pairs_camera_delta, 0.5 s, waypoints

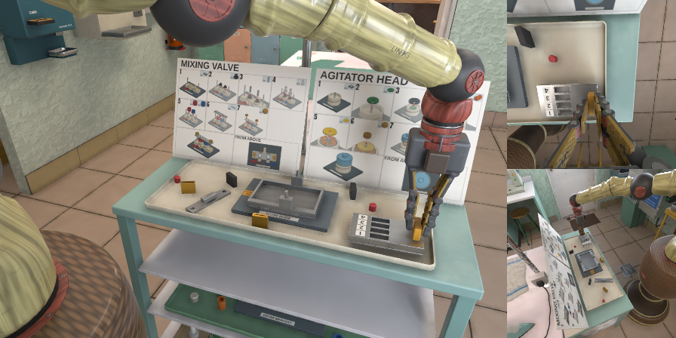R 314 99 711, 1 88 47, 94 15 -30, 13. Camera 494, -1 -88 -48

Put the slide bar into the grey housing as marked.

position x=-43 y=-80 z=-17 rotation rx=+0.1 ry=-22.1 rz=-11.9 grip=-13
